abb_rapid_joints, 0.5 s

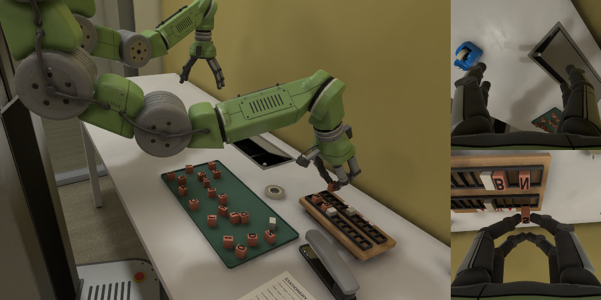R joints -1 4 46 56 34 -94 -74, 660 -158 94, 45 11 -89, -24 97 0, 9, tips 18 -12 147, 18 13 146, -18 7 144, -18 -6 144. L joints 34 -20 80 56 111 158 -134, 409 421 162, 0 0 -100, 86 -50 0, 126, tips 18 74 147, 18 -74 147, -18 -74 147, -18 74 147. Torso joints 684. Base. Camera 233 -716 504, 21 85 -48, 98 -21 6
T_ROB_R: MoveAbsJ [-1.3,3.6,46.3,55.6,34.2,-94.0,-74.4], vmax, fine, tool0;
T_ROB_R: g_MoveTo 9.4;
T_ROB_R: Set_thumb [18.0,-12.5,146.6];
T_ROB_R: Set_index [18.4,12.9,146.4];
T_ROB_R: Set_middle [-18.4,6.5,144.1];
T_ROB_R: Set_ring [-18.4,-6.2,144.1];
T_ROB_L: MoveAbsJ [34.3,-19.7,80.0,56.3,110.9,158.4,-133.5], vmax, fine, tool0;
T_ROB_L: g_MoveTo 126.1;
T_ROB_L: Set_thumb [18.4,74.0,146.6];
T_ROB_L: Set_index [18.4,-74.1,146.5];
T_ROB_L: Set_middle [-18.4,-74.1,146.5];
T_ROB_L: Set_ring [-18.4,74.1,146.5];
Set_torso [684.0];
Set_base [0.0,0.0,0.0];

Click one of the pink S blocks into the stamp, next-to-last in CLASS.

T_ROB_R: MoveAbsJ [-1.3,3.9,44.4,55.0,33.1,-91.1,-75.8], vmax, fine, tool0;
T_ROB_R: g_MoveTo 0.0;
T_ROB_R: Set_thumb [19.0,17.4,129.0];
T_ROB_R: Set_index [18.4,-27.2,119.3];
T_ROB_R: Set_middle [-18.4,-26.5,120.9];
T_ROB_R: Set_ring [-18.4,26.8,121.0];
